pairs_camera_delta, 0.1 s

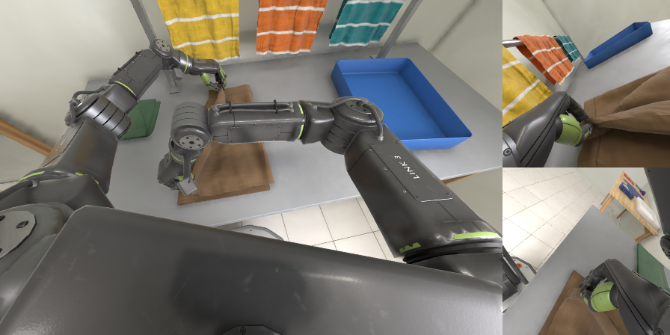R -172 50 474, 17 45 88, -98 20 8, 0, tips 16 47 121, 21 58 126, 5 55 125, -13 50 122, -28 52 109. L -123 -316 681, 32 39 86, -86 51 9, 0, tips 14 -43 122, 16 -58 125, 4 -57 126, -13 -51 121, -27 -52 109. Base. Head 10 62. Camera 507, 0 -47 -88

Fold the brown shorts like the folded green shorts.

R: position x=-4 y=+4 z=+7 rotation rx=+0.2 ry=+0.0 rz=-0.2 thumb thumb_x=+3 thumb_y=+27 thumb_z=-15 index index_x=-2 index_y=-22 index_z=-10 middle middle_x=+0 middle_y=-10 middle_z=-5 ring ring_x=+0 ring_y=+0 ring_z=+0 little little_x=+0 little_y=+0 little_z=+0 | L: position x=-1 y=+2 z=+3 rotation rx=-0.1 ry=+0.9 rz=+0.0 thumb thumb_x=+5 thumb_y=-29 thumb_z=-16 index index_x=+4 index_y=+21 index_z=-9 middle middle_x=+1 middle_y=+12 middle_z=-5 ring ring_x=+0 ring_y=+0 ring_z=+0 little little_x=+0 little_y=+0 little_z=+0 | base forward=+0 left=+0 turn_left=+0.0
